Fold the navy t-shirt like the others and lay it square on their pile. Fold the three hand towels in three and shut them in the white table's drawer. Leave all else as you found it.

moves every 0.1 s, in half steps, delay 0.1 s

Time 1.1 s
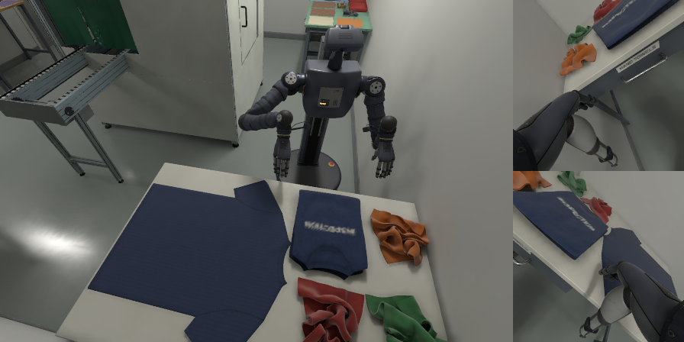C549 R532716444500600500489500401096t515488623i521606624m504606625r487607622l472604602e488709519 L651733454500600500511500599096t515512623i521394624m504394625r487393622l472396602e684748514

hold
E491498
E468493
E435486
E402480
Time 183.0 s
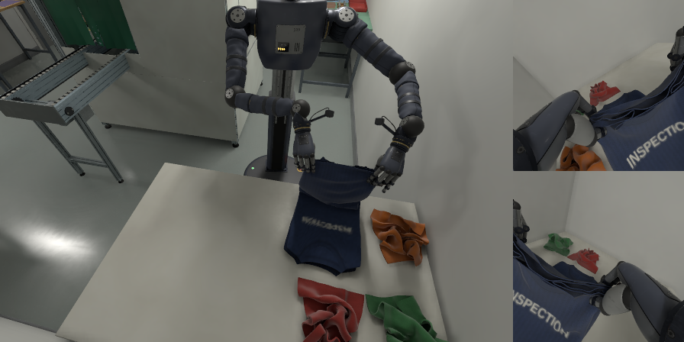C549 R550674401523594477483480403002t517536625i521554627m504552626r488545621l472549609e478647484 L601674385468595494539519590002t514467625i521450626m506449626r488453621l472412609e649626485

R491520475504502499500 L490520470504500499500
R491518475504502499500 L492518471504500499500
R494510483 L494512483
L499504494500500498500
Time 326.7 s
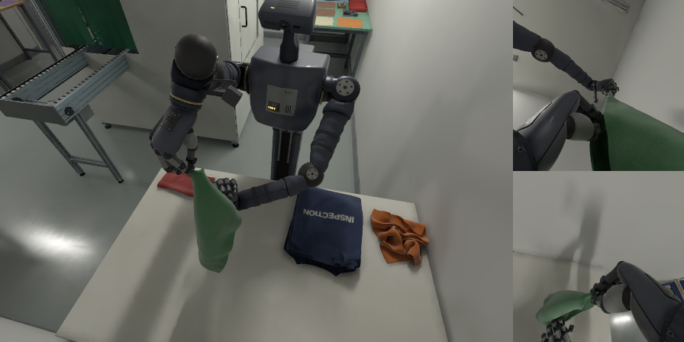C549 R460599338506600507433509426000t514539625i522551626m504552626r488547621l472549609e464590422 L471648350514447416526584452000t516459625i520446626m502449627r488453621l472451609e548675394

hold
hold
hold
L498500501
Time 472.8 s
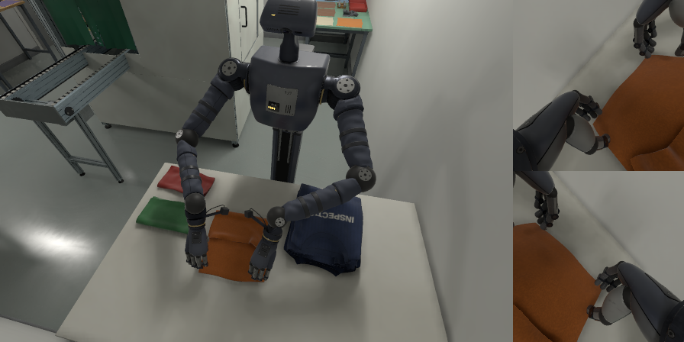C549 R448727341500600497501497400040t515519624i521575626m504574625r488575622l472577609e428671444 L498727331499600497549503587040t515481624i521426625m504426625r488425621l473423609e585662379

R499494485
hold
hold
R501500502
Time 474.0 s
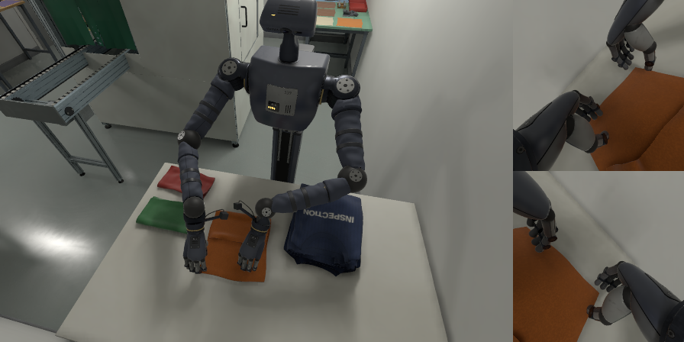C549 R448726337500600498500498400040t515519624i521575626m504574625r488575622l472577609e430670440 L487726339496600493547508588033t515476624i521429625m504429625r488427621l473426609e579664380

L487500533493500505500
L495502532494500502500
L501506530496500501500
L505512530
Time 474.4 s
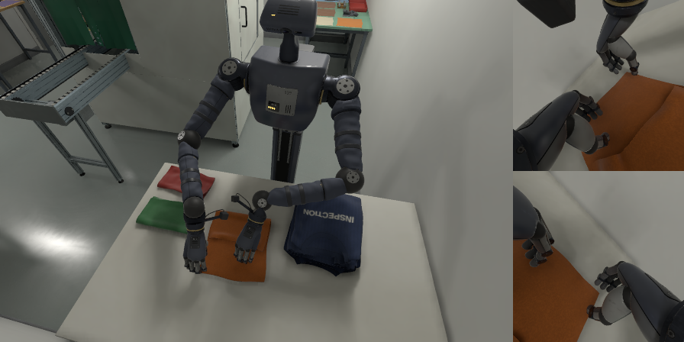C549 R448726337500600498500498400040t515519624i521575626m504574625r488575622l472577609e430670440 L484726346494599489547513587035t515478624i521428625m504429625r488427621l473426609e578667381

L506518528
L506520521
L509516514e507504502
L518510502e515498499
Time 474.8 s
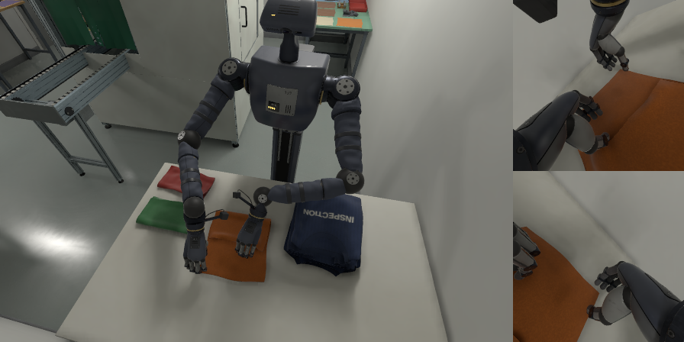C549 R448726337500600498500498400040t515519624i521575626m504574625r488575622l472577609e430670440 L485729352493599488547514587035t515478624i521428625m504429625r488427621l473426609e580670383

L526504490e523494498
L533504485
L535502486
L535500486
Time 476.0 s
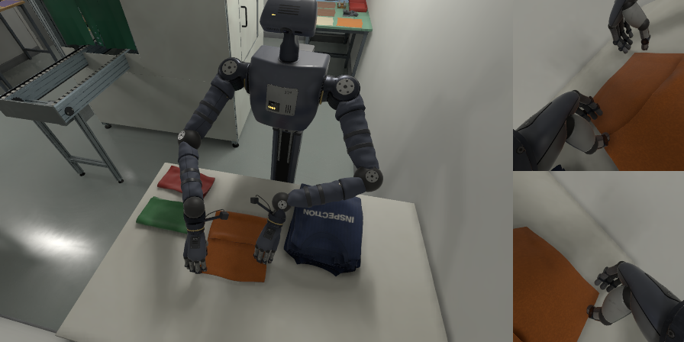C549 R448726337500600498500498400040t515519624i521575626m504574625r488575622l472577609e430670441 L502730345494599489547513587035t515478624i521428625m504429625r488427621l473426609e595667382

L497484465507500495500
L493492464506500498500
L490498463506500498500
L488502462506500498500
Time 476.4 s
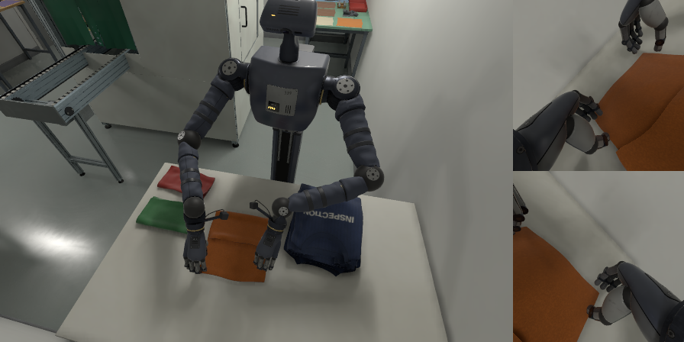C549 R448726337500600498500498400040t515519624i521575626m504574625r488575622l472577609e430670441 L502727338497600494547507588035t515478624i521428625m504429625r488427621l473426609e593662379

L486502458506500498500
L484504457505500496500
L485504465
L492502484
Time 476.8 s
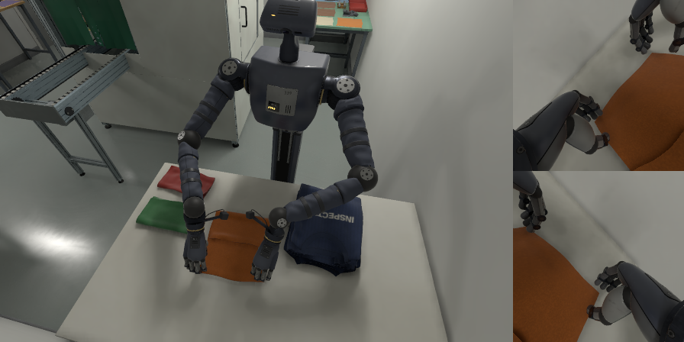C549 R448726337500600498500498400040t515519624i521575626m504574625r488575622l472577609e430670441 L499728329499600498547502588035t515478624i521428625m504429625r488427621l473426609e586661378

L499500496
hold
hold
R499510498 L500508500
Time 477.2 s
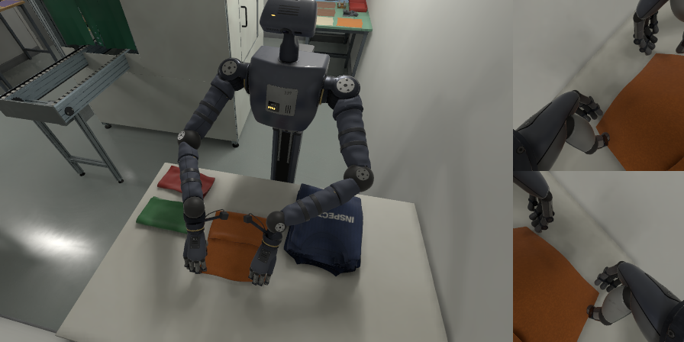C549 R448726337500600498500498400040t515519624i521575626m504574625r488575622l472577609e430670441 L498728327499600498547502588035t515478624i521428625m504429625r488427621l473426609e583661378

R499520498 L500516500e496500500
R501526497 L502518499
R500524496 L501516497
R499524496 L500518500
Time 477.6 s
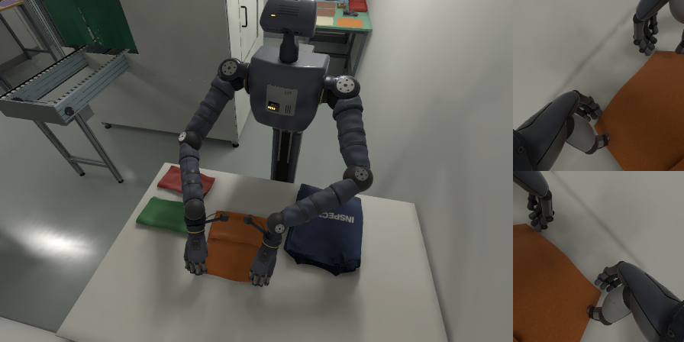C549 R448730337500600498500498400040t515519624i521575626m504574625r488575622l472577609e432671440 L498730327499600498547502588035t515478624i521428625m504429625r488427621l473426609e583661378

R501520497 L500516500
R502512499
R500504500 Lr500503500l500502500
Lt500496500i500502500m500501500r500506500l500505500
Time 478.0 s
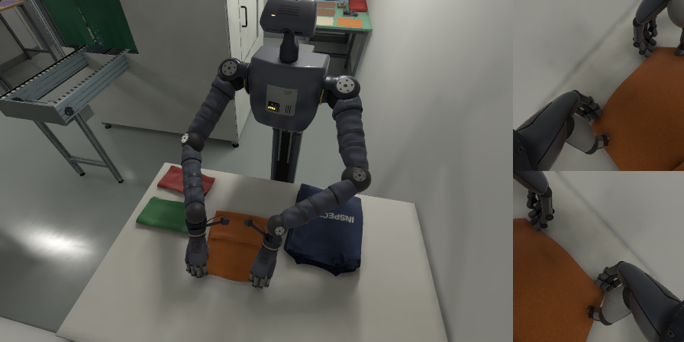C549 R448733336500600498500498400040t515519624i521575626m504574625r488575622l472577609e434672439 L498733327499600498547502588035t515478624i521428625m504429625r488427621l473426609e582662379

Lt500492499i500504500
Ri500499500 Lm500502500l500503500
R498504501m500501500 L500502500r500502500l500503500
L500504500t500499500m500502500r500502500l500503500
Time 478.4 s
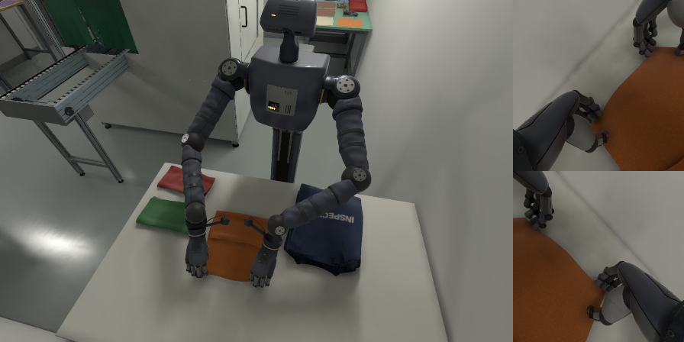C549 R448733336500600498500498400040t515519624i521575626m504574625r488575622l472577609e434672439 L498733327499600498547502588027t515472623i521431625m504430625r488433621l473430609e582662379

L499504498t500501501r500502500
L499504498t500502501r500502500l500502500
hold
Lm500501500r500502500
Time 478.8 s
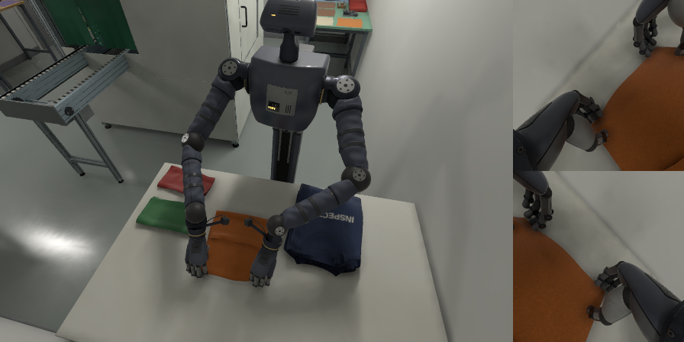C549 R448733336500600498500498400040t515519624i521574626m504574625r488575622l472577609e434672439 L498733327499600498547502588025t515472624i521432625m504432625r488436621l472434609e582662379

Rt501501500 Ll500501500
Rt500505500i500494500m500496500r500495500l500494500 Lt500494499i500504500m500503500
R499504503 L501504502t501483495i500510498m500505499
Rt500505500i500494500m500495500r500495500l500494500 L501504504t503472489i499516495m500508497l500501500
R499504503t500505500i500494500m500495500r500495500l500495500 L503504503t503474489i499515495m500509497r500502500l500502500
R498504505i500494500m500495500r500495500l500495500 L503502503i500511496r500503500l500503500
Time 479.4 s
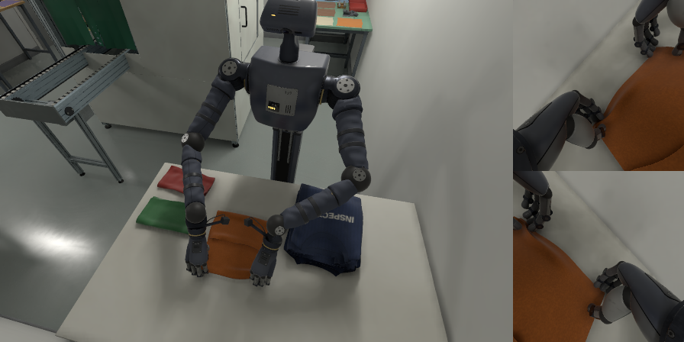C549 R448733337500600498500498400032t515523624i521569626m504570625r488570622l472571609e434672439 L498734327499600498547502588004t516458620i521441623m504437623r488437621l472435609e582663379

Rt500505500i500494500m500495500r500495500l501495500 Li500512496m500505499l500503500
R498504505t500505500i500493500m500495501r500495500l501495500 L501500504t502482492i500514496m500506499r500503500l500503500
R498504505t500505500i500493500m500496501r500495500l500495500 L501502504r500503500l500503500
R498504505t500505500i500493499m500495500r500495500l500496500 Lt502481491i499515495m500507499r500503500l500503500
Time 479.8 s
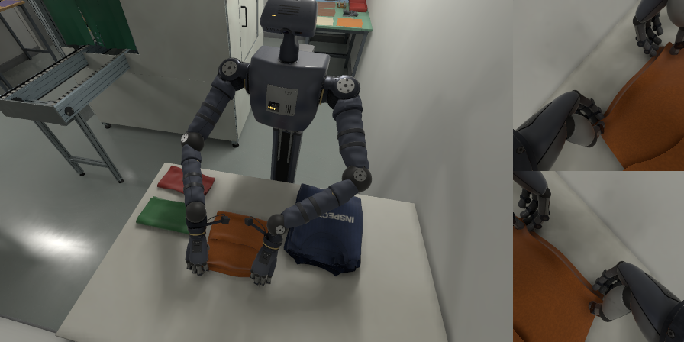C549 R448733337500600498500498400020t515528625i521562626m504564625r488564622l473565609e433672440 L498734328499600498547502588001t517456620i521440624m504441623r488441621l472439609e583663379

R498506505t500506499i500492499m500494499r500495500l500496500 L501502502t502480490i498516494m500507498r500503500l500503500
R498506505t500506500i500493500m500494500r500495500l500496500 L501502504502500499500t502479490i498517494m500507498
R498504505t500505500i500494500m500495500r500495500l500496500 L503502503r500502500l500502500
R498504505t500505500i500493498m500495500r500495500l500495500 L503502503t503478489m501508497
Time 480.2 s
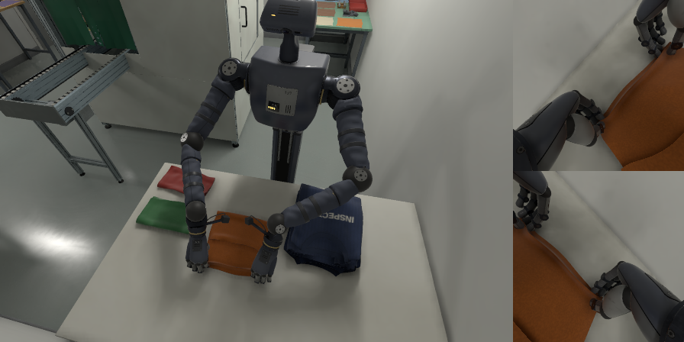C549 R448733338500600498500498400007t515533624i522554626m504557625r488557622l472559609e432673441 L498734328499600498547502588000t516456621i520440625m504442624r488444621l472442609e583663379

Rt500507500m500494500r500495500l500495500 L503504503i500518493r500502500l500502500
R498506505i499497499m500494500r500495500l500495500 L503504503t503477489
Rt500502499m500494499r500495500l500495500
R498506505t501512497i499493498m500496498r500496500l500496500 L501504502i498519493m500509497
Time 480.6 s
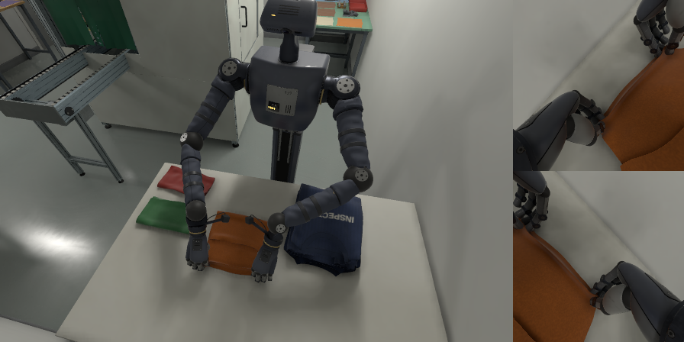C549 R448733339500600498500498400002t515536626i522553626m504552627r488551622l472553609e432673441 L499734329499600498547502588000t517456621i522440625m504442624r488446621l472444609e584663379

Rt503525491i498485495m501493496 L501504502t502477488r500501500l500501500
Rt505537483i498480491m501491494 Li499520492
Rt505539481i497478490m501489494 Lt503476487i500520492m501509496r500502500
Ll501501500
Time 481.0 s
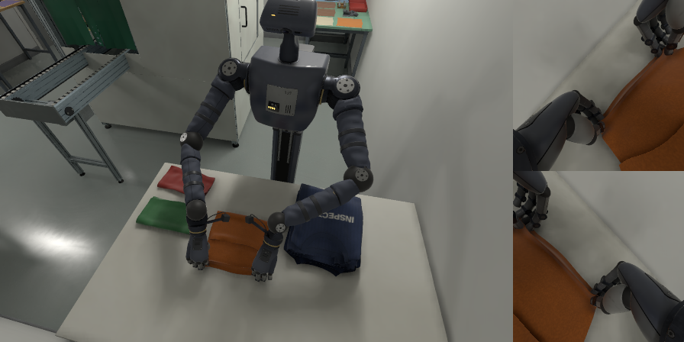C549 R449733339500600498500498400000t514537625i520552626m504552626r488547622l472549609e432673442 L499733330499600498547502588000t516456622i520440626m504443625r488447621l472445609e584663379

R496504501 L502502499m501510496
R497494503 L502494499
R496482506501500502500 L503482501497500499500
R497474508499500503500m502489495 L503474501t503475487i500521492
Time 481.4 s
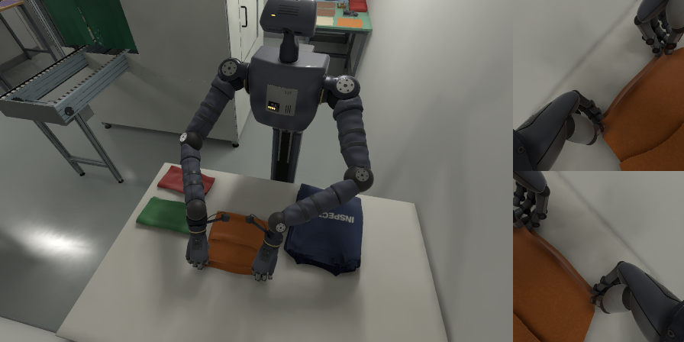C549 R448733339500600498500498400000t515538625i522551626m503551626r488547622l472549609e431673442 L499733330499600499547502588000t516456622i520440626m504443625r488449621l473446609e584663379

R498472507e483488506 L503472501
R498484505498500501500t504538481 L501482502498500501500
Lm500510495l500501500
Rm500489494 Lt501474487
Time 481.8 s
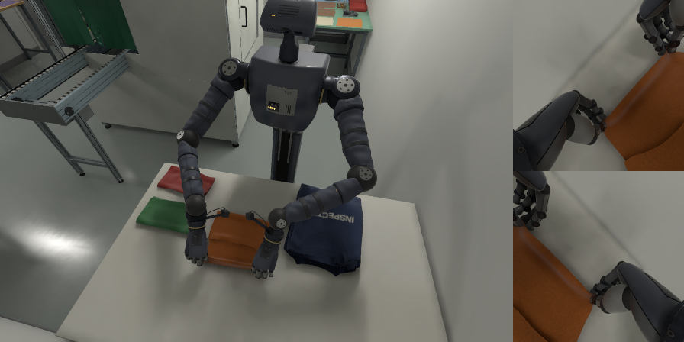C549 R448728341499600497500497400000t515538625i522551626m505551626r488547622l472549609e428671443 L499728330499600497547503588000t518457622i525441626m505443626r488449621l473446609e586661378

Lr500501500
hold
Ri496478490
L501498502
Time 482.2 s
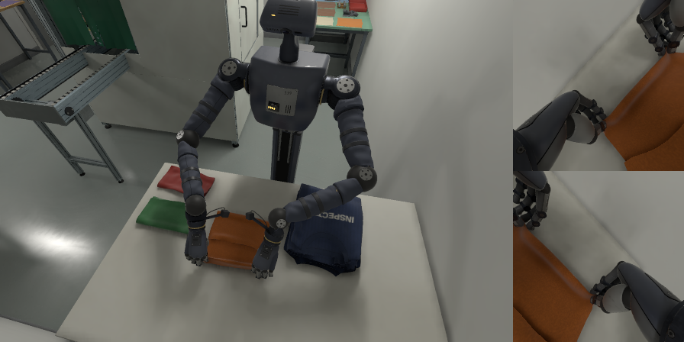C549 R448728340499600497500497400000t515538625i522551626m503550626r488547622l472549609e428671444 L499728330499600497547503588000t519457622i525441626m504444625r488449621l473447609e586661378

L500496500
hold
hold
hold
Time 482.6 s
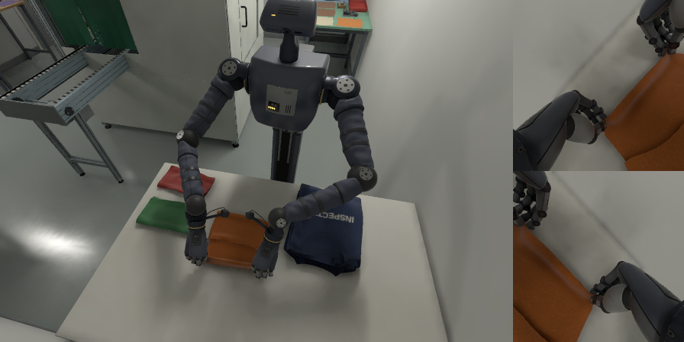C549 R448728340499600497500497400000t515538625i522551626m503550626r488547622l472549609e428671444 L499728330499600497547503588000t519456622i525441626m504444625r488450621l473447609e586661378

R503484514496500501500 L502488510496500501500
R506470528490500502500 L503476520490500502500
R505464535488500502500 L506472526488500502500
R505468536488500502500 L504474528488500502500t500474486
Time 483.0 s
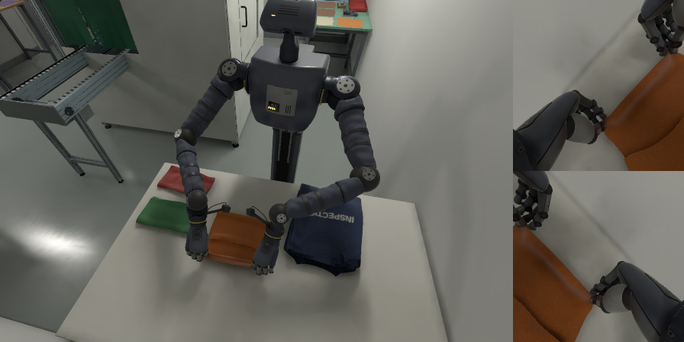C549 R449724344498600492500492400000t515538625i522551626m503550626r488547622l472549609e425672447 L500725332498600492547508588000t519456622i525441626m504444625r488450621l473447609e588661378

R505472535491500504500t504538481 L504476528488500502500m501510495
R507474534491500504500 L504478528490500502500e520496501
R507474536490500502500 L507478529491500504500e520496501
R506478538490500502500 L507480534491500504500e519500504
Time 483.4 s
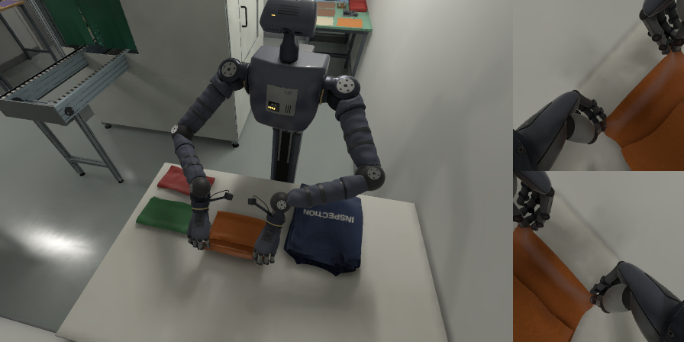C549 R450718351496599484500484401000t515538625i522551626m503550626r488547622l472549609e420673455 L501719338496599484547516587000t519456622i525440626m505444625r488450621l473447609e593661379

R507484540490500502500 L505484536490500502500i495521491
R507488540488500502500 L507490536490500502500
R508498542488500502500 L508496538488500502500
R509504546489500504500 L508502542488500502500
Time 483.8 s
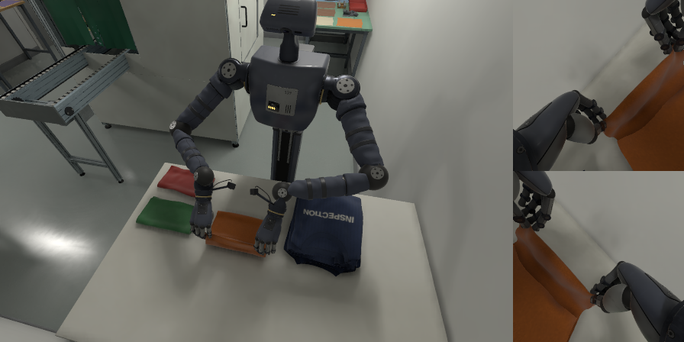C549 R451715359494597476500476403000t515539625i522551626m503550626r488547622l472549609e416675464 L502716345494597477546524585000t519456622i525440626m505444625r488450621l473447609e596661380

R510508550489500504500 L509506546488500502500
R510510550488500502500e490510551 L510508548488500502500e511518511
R510512548488500502500 L509510546488500502500e509518512
R508514544488500502500 L508512542488500502500e507520512
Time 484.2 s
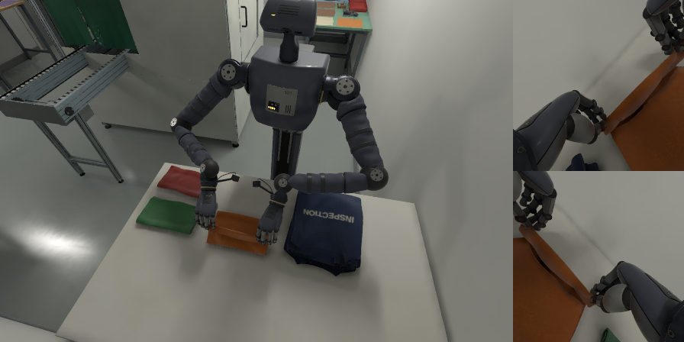C549 R453716369492594468501468405000t515539625i522551626m503550626r488547622l472549609e414678475 L504717354492594468546532583000t519456622i525440626m505443625r488450621l473447609e599666383

R509518540491500504500 L508516538490500502500e505520513
R508520538494500502500 L507518536493500503500e504520511
R507524536494500502500 L508520533494500502500
R507530534494500500500 L508524531494500502500
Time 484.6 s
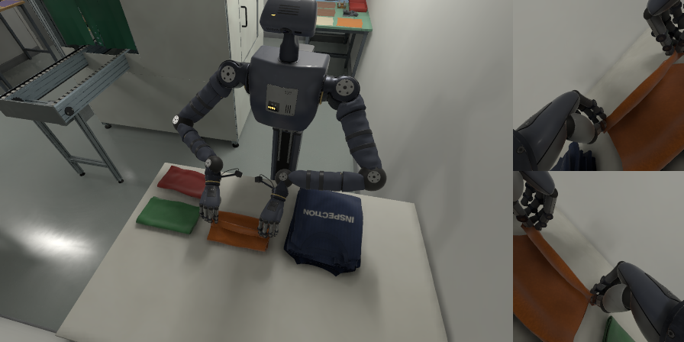C549 R455720377490592462501462408000t515539625i522551626m503550626r488547622l472549609e414681484 L505721362490592462545539580000t519456622i525440626m505443625r488450621l473447609e600670385

R507532529494500500500 L506528528494500500500
R506532526494500502500 L506530526494500500500
R504522516 L504518516
hold
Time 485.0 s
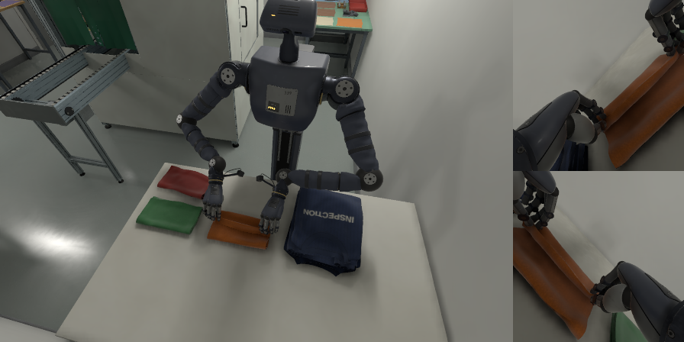C549 R456726383489590458502458409000t515539625i522551626m503550626r488547622l472549609e416684492 L507726368489590458545542579000t519456622i525440626m505443626r488450621l473447609e600675388

hold
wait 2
Lt500475487m500510495
Rt503526489i498488495m502497497r499506501l499506501 Lt499485493i496514494m499504497r499495501l499495501
Rt501502497i499506499m501510499r499516501l498515501 Lt497506500i496500498m499493499r499486501l499488501
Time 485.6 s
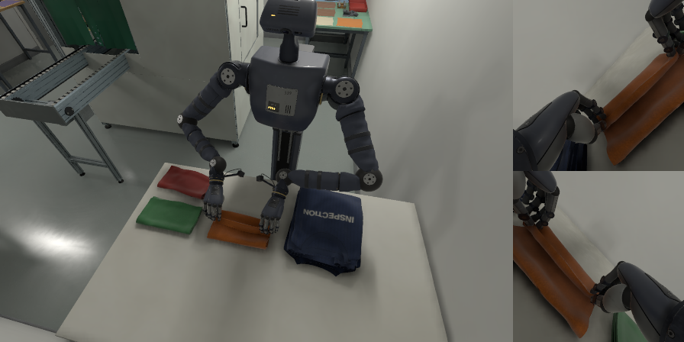C549 R456727383489590458502458409000t515539625i522551626m503550626r488547622l472549609e417685493 L507726368489590458545542579000t519456622i525440626m505443626r488450621l473447609e600675389

Rt499484499i499517500m500523501r500523500l500521501 Lt496520502i497490499m500488499r500481501l500482500
Rt499481500i499518499m501519500l501515500 Lt497524503i498488499m500486500r501487500l500489499
Rt500481500i499516499m501513500r501510499 L500500500i499489500r501491499l501493499
Rt500493500i499506499m501503499l501505499 Lt499507500i499496500m500496500l500494499
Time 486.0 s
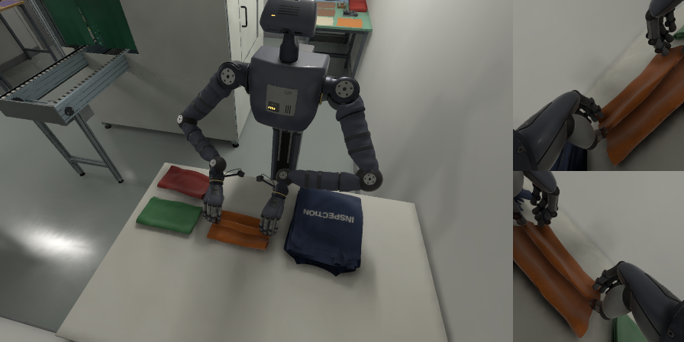C549 R456727383489590458502458409025t515528624i522566626m503569626r487569622l471569610e417685493 L507726368489590458545542579025t516472624i522432625m504432625r487432622l472431610e600675389

Rt500499500 Lt500501500l500495500
Ri500499500
hold
Rt500501500l500501500
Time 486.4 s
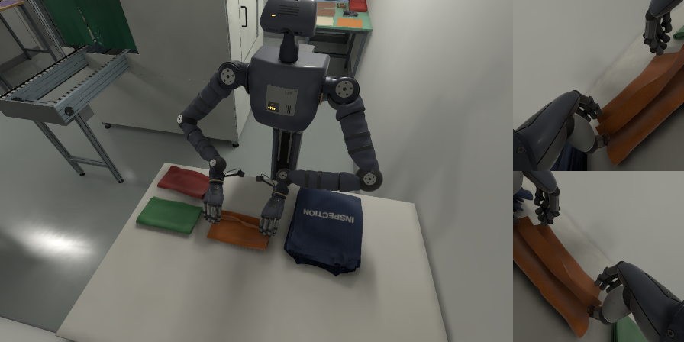C549 R456727383489590458502458409036t515521624i521573625m504572625r488572622l472574609e417685493 L507726368489590458545542579036t515479624i521428625m504428625r488428621l472426609e600675389

Lm500500501
hold
hold
R502498499512500498500 L500500500512500498500
R502496499521500494500 L498498501522500496500
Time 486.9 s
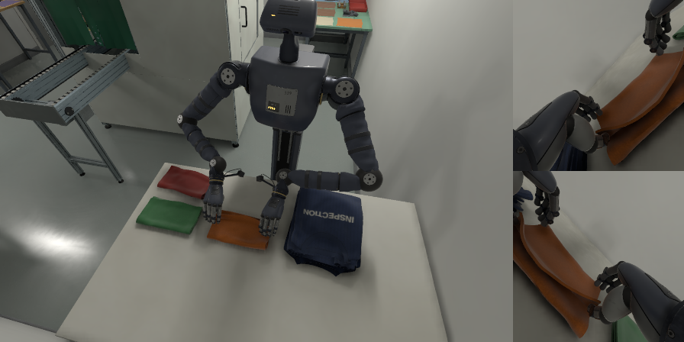C549 R457727383489590459502459409035t515522624i521572625m504572625r488572622l472574609e417685493 L507726368490590458545542579036t515479624i521428625m504428626r488428621l472425609e600675389

R502496499527500492500 L499496503528500494500
R501498502529500493500 L500496504527500492500e496476484
R501496504528500494500 L500496506527500492500
R502498506528500494500 L501496508528500494500
